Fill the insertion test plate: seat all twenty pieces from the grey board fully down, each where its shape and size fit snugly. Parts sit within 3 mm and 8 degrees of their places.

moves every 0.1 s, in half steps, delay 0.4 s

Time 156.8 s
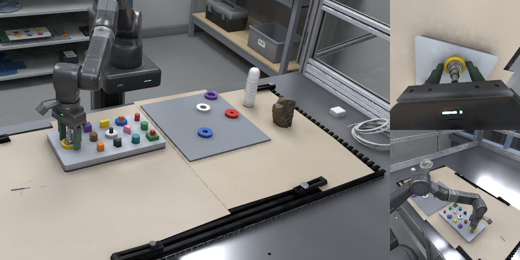C533 R426719549500600500423500563061e445621632

R530466530
R557482556
R579488577
R593494592
R595498596
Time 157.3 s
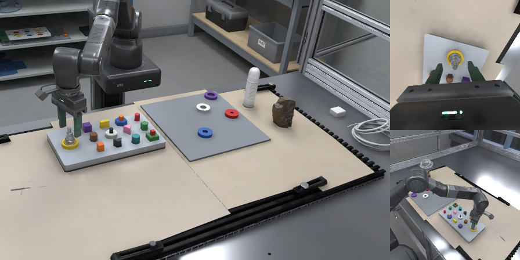C533 R428706551500600499423500563068e446613638

R596500597
R597502595
R597504595
R597504595
R596506597
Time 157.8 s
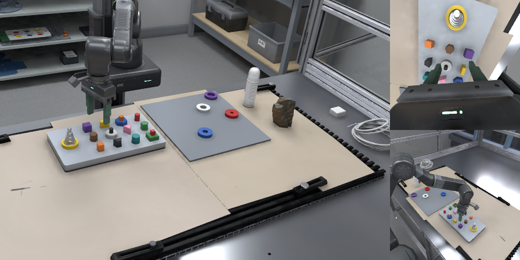C533 R450704572500600499423500563068e457597654

R596506594
R596508594
R596508594
R595510596
R596510594501500498500
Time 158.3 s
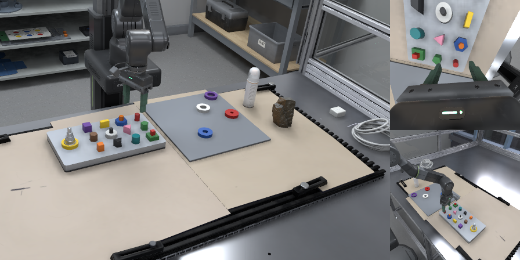C533 R476706597500600499423500563068e468588671

R596512594
R596512594
R596512594
R596514594
R593516592
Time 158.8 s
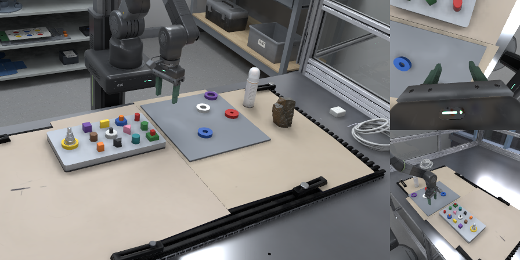C533 R502709622499600499423500564068e478585684

R591520587
R577520576
R562520560
R540518539
R523514522
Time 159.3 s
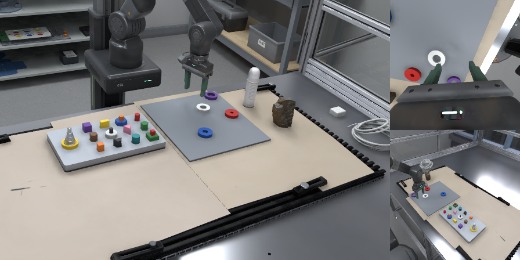C533 R527713647499600499423500564068e489585695

R508506509
hold
hold
hold
hold
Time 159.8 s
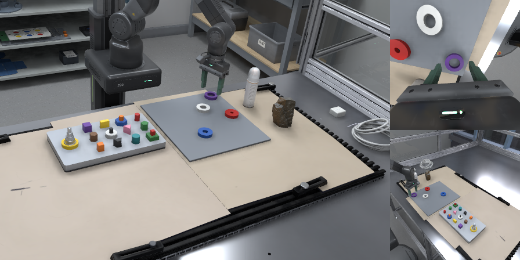C533 R540718659500600499423500563068e496588698

R498500499
R497500497
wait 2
R497498500
hold
R497504500
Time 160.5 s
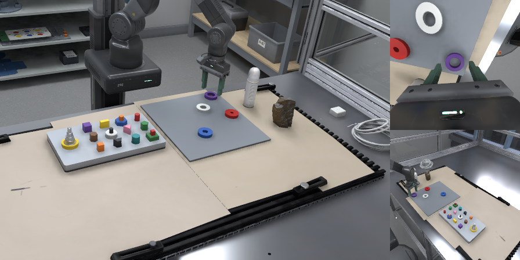C533 R540718658500600500423500563068e496588698

R497514500500498500500
R497522500
R500522500
R499518502501500498460
R497510500501500498460
R497502500500500500460
hold
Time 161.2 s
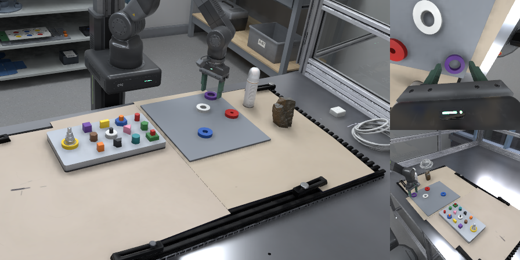C533 R540722658500600500422500563068e499590697

hold
R497500500500500500490
R497500500500500500490
R497500500500500500490
hold
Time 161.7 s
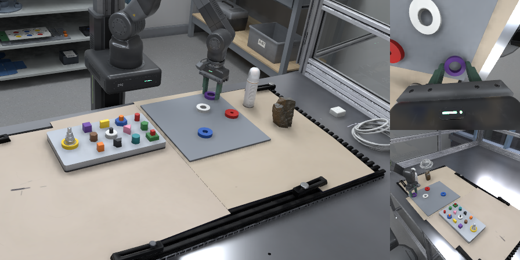C533 R540723658500600500422500563051e500590696

hold
R496488499
R490476494
R471468473
R448468450
R426468430
R411470417
R403472410
R403472410
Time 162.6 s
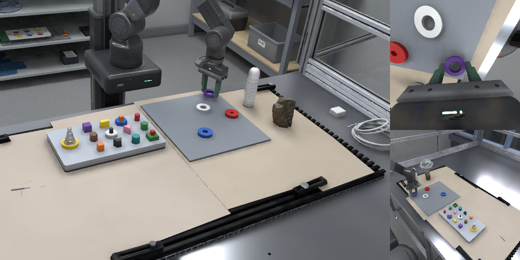C533 R536719654500600500422500563051e493587695

R404474409
R404476409
R403478407
R403478407
R404478409499502502500
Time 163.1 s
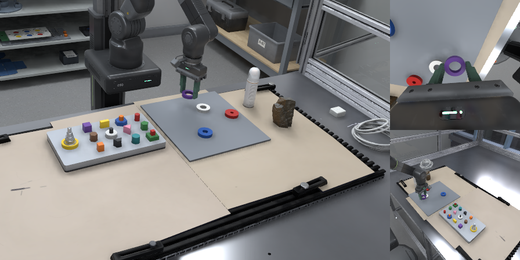C533 R512711632501600501422500563051e480585685

R404480409
R403482407
R403482407
R404482409
R404482409
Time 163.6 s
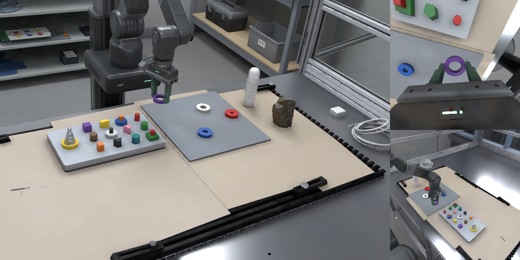C533 R487705607500600501423500563051e469587674

R404484409
R404484409
R406486410
R406488410
R409492413
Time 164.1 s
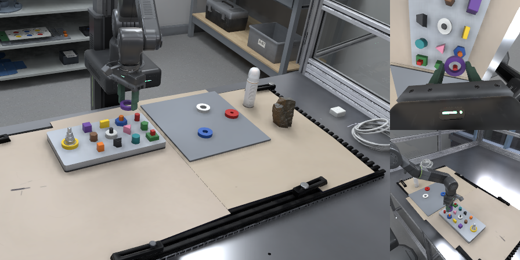C533 R461701582500600501423500563051e459594659

R417494419
R431498433
R448504450
R469510474
R489514491
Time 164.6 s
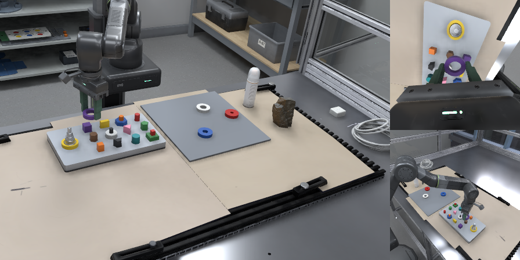C533 R436698558500600501423500563051e448609642

R498508499
hold
hold
hold
hold
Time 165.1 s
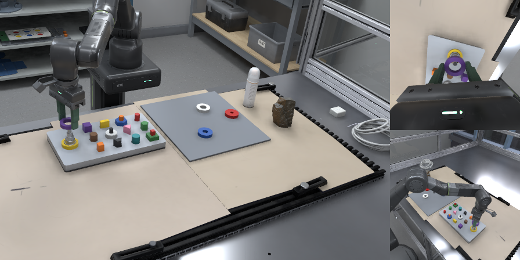C533 R426701548500600500423500563051e444616635

R502498504
R503498505
R503498505
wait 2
R500514503
R500532503
R500542503
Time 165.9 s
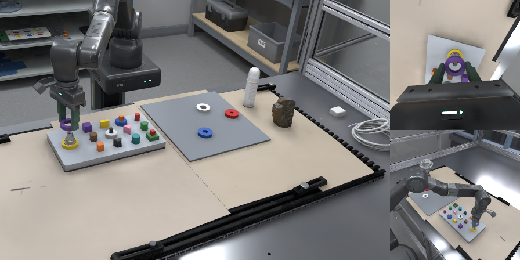C533 R426701549500600500423500563051e445616636

R500538503
R502528504
R500518503497500500500
R500512503
R500508503
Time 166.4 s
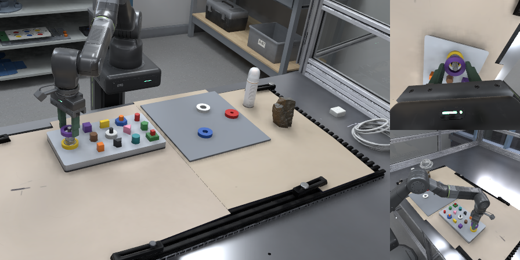C533 R426709549500600500423500563051e445618634

R500506503
R500506503
R500512503
R502518501
R502512501
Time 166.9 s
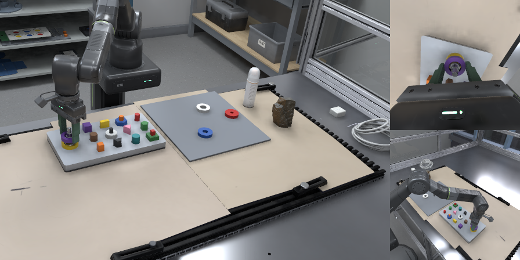C533 R426713549500600499423500563051e445619633

hold
hold
R500500503500500500510
hold
hold
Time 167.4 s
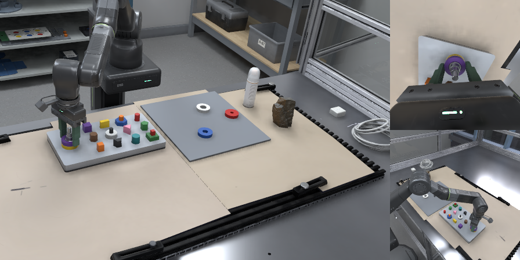C533 R426716549500600500423500563051e445620632

hold
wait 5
R500480503
R500462503
R502448501
R508448506500500500507
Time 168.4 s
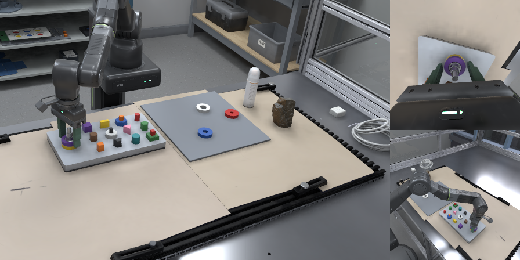C533 R426716549500600500423500563061e445621632

R527460523
R552476544
R579488564
R596494578
R605498586
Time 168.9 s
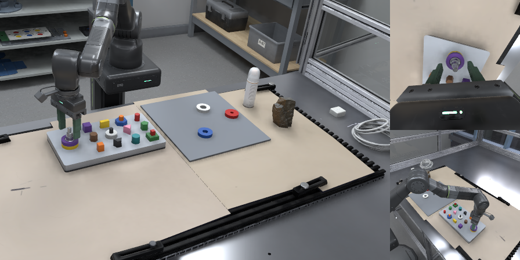C533 R427706549500600499423500564061e446615637

R608500586
R608504586
R607506588
R605506586
R605508586
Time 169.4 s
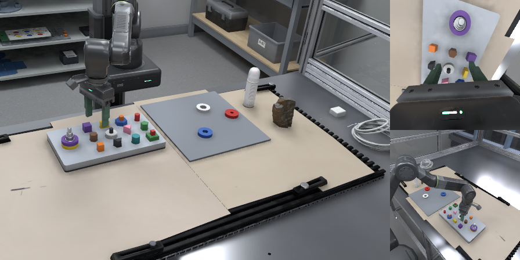C533 R450704568500600499423500563068e458600651

R605510586
R605510586
R606512585
R606514585
R605514586
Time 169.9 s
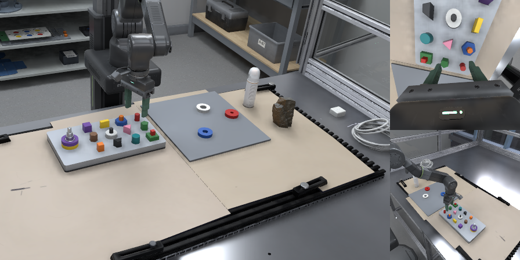C533 R479707590499600499423500564068e470592666

R604516585
R602518584501498498500
R598520580
R584522568
R567522554
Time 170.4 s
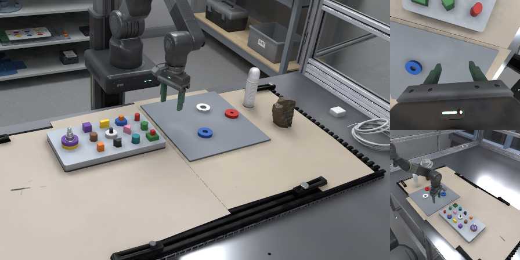C533 R507710613499600499423500564068e482589677

R543518536
R524514521
R508508509
R500502503
hold
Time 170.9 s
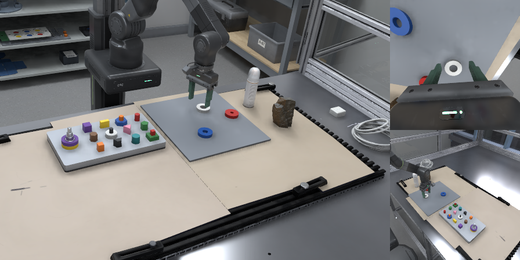C533 R530716631499600500422500563068e493591684

hold
hold
hold
R497500497
hold
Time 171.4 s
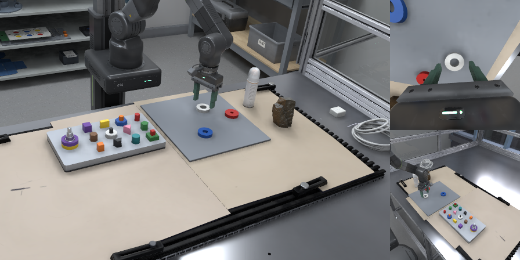C533 R532718632500600500422500563068e494592684

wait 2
R497508503
R499518502500502500500
R499522502
R497520500501500498460
R497514500501500498460
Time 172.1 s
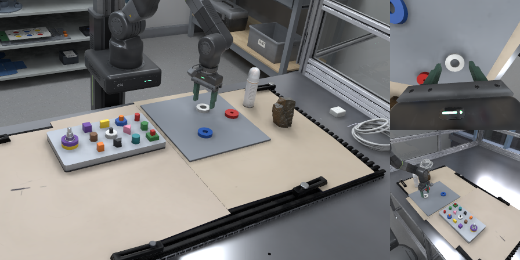C533 R532719632500600500422500563068e495592683

R499506502498500499460
R499500502498500499460
R499500502500500500490
R498500499500500500490
R500500500500500500490
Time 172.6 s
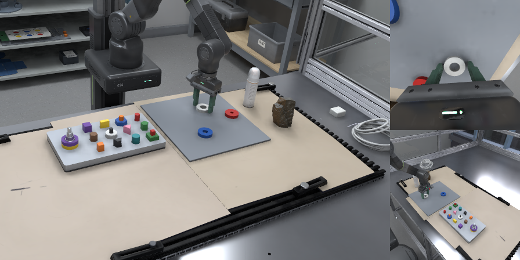C533 R532723632500600500423500563051e497594681

hold
hold
hold
hold
hold
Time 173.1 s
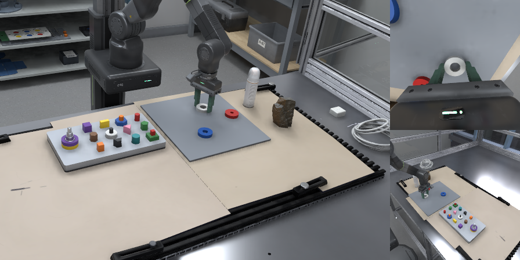C533 R532723632500600500423500563051e497594681

R496488499
R488474495
R464464475
R438464453
R415464433
R400464423
R392466420
R392470417
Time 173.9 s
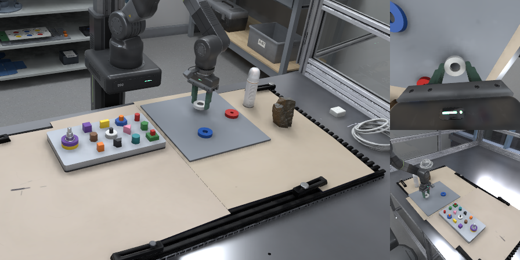C533 R525717626500600500423500563051e491591680

R392472417
R394474415
R392474417
R392474417
R392476417
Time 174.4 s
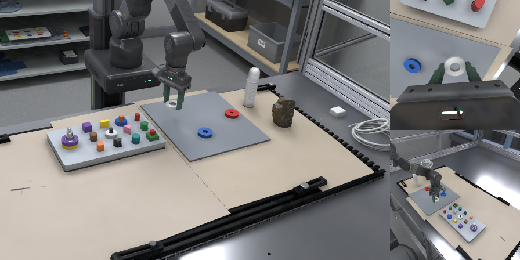C533 R498709605501600501423500563051e476590672

R392478417
R392480417
R392480417
R392482417
R395484417
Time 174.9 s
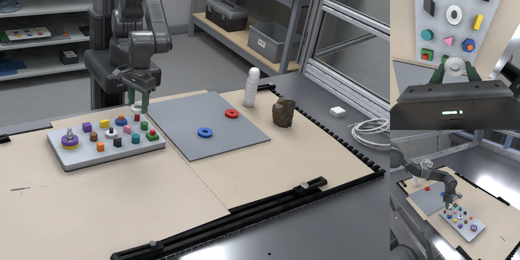C533 R469703582501600501423500563051e464594660

R398488419
R403490426
R418496439
R438502453
R465510473
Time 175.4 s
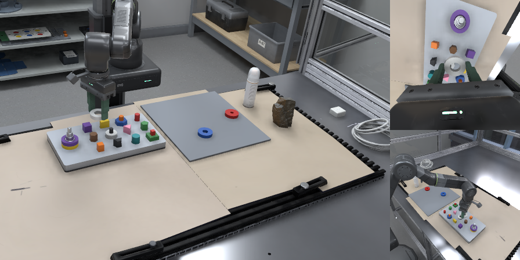C533 R440699559501600501423500563051e451606645

R486514491
R497510500
hold
hold
hold
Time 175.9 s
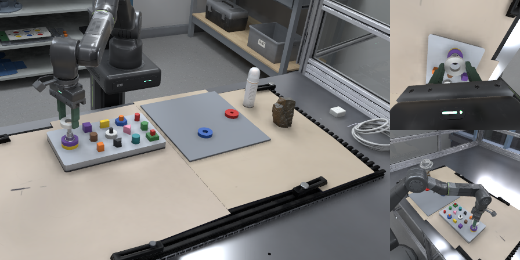C533 R426700548500600501423500563051e444616636

hold
hold
R505498504
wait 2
R500496503
hold
R500498503
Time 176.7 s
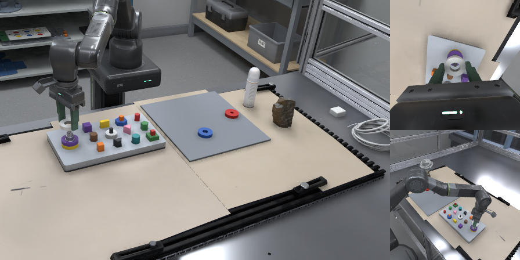C533 R426701548500600500423500563051e445616636

R502510504
R500520506
R500526503
R500526503
R500522503
R500516503
R500510503
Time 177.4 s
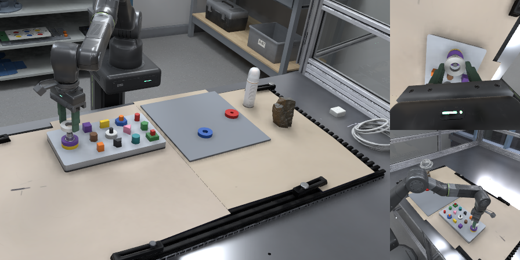C533 R426704549500600500423500563051e444617635

R500508503
R500506503
R500506503
R500510503
R500516503
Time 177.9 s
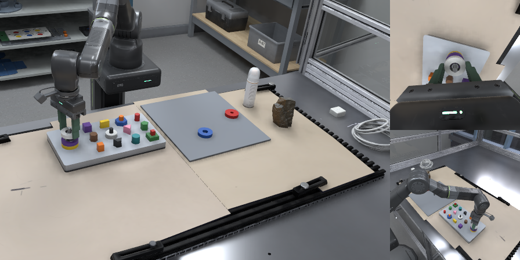C533 R426709549500600500423500563051e444618634

R500512503
hold
hold
R502500501499500502510
hold
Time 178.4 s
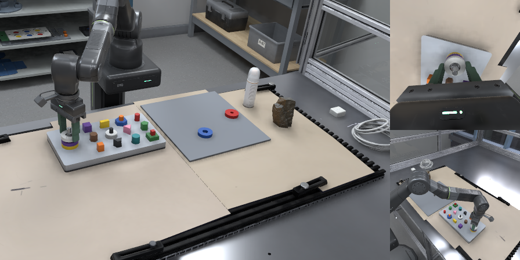C533 R426713549500600501423500563051e444620633

R500500503500500500500
R500500503
hold
hold
hold
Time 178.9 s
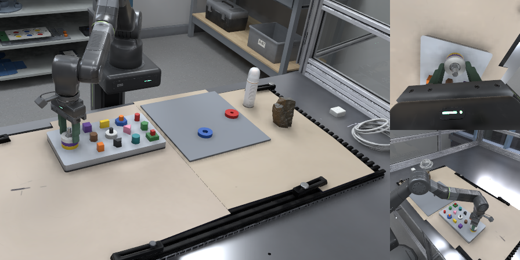C533 R426713549500600500423500563051e444620633

hold
R502482501
R503466503
R506458505
R515462510500500500507
R543472518
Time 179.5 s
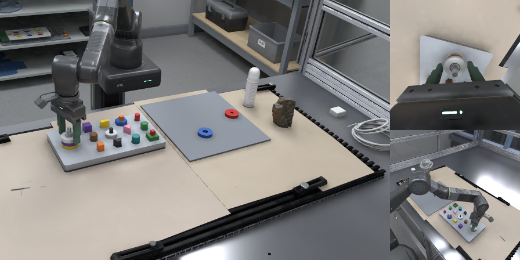C533 R426712549500600500423500563061e444619633

R574484531
R600490540
R613496546
R619502548
R621504549
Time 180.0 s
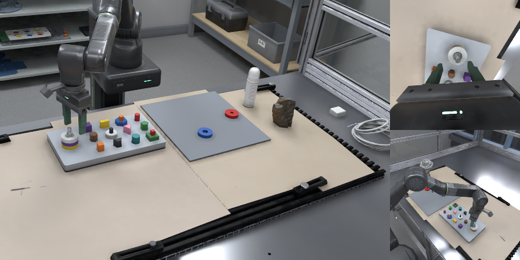C533 R435704552500600500423500563068e449613638

R621506549
R619508548
R619510548
R619510548
R619512548
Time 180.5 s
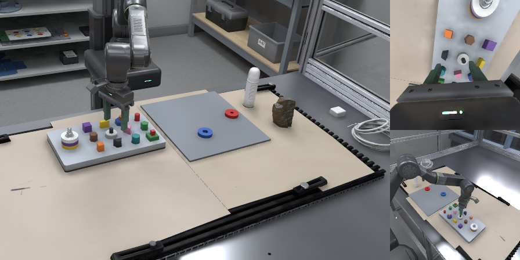C533 R466705564500600500423500564068e464605647

R617514547
R617516547
R617518547
R614520544
R607520543
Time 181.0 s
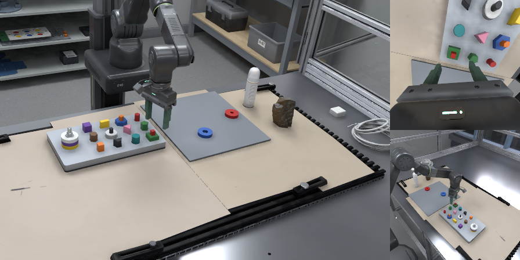C533 R498709576500600500423499564068e479603654

R590520536
R569520530498498499500
R544520519
R525514511
R509508505
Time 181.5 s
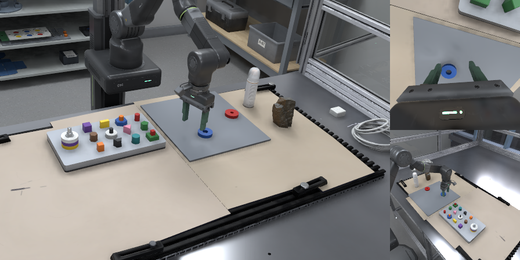C533 R527714587499600500423499564068e494607659

hold
hold
hold
hold
hold
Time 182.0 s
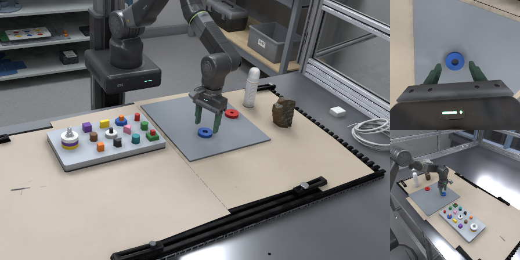C533 R534718590500600500422500563068e498609660

R497498500
R496498499
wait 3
R499510502
R499520502
R499524502501502498500
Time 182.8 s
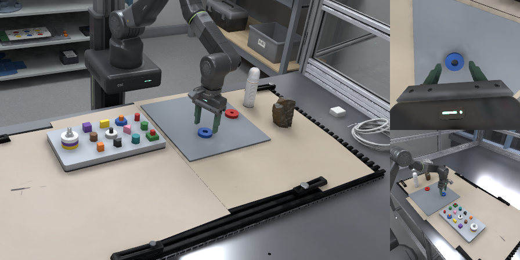C533 R534718590500600500422500563068e498609660

R500520500501502498460
R500512500500500500460
R499506502500500500460
R499502502500500500500
R497500500500500500460
R499500502500500500490
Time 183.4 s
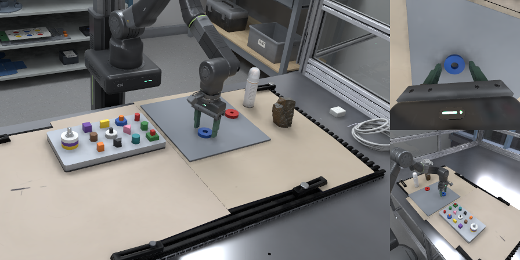C533 R534723590500600501423500564068e499612658

R499500502500500500490
R499500502500500500490
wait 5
R496488502
R488476498
R462464486
R433460474
R402460464
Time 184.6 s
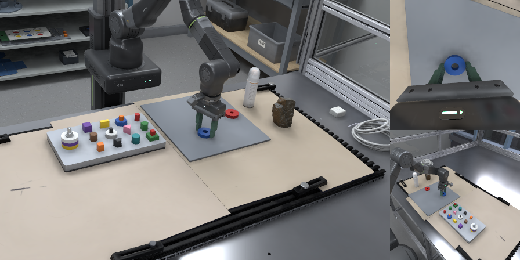C533 R533723590500600501423500563051e499611658

R386462459
R378464455
R378466455
R377468454
R377470454
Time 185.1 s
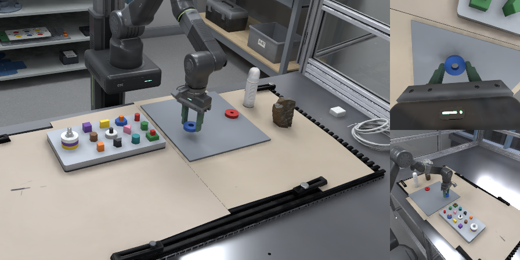C533 R514713582501600501423500563051e487605656

R376472455
R377472456
R377474456
R377476454
R377480454
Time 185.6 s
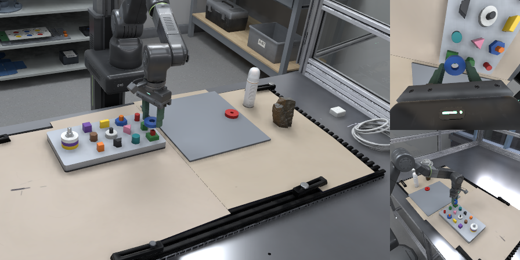C533 R481705570501600501423500563051e471603651

R378480455
R381484457
R390488460
R409496468
R431502476
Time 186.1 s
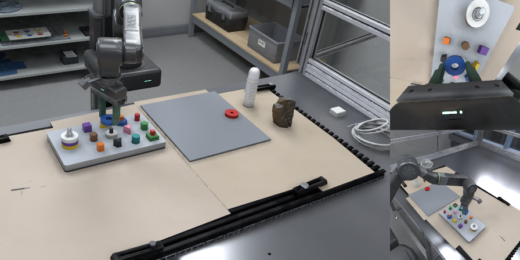C533 R448699557501600501423500563051e455607643

R461510488
R485514496
R499510502
R500502503
hold
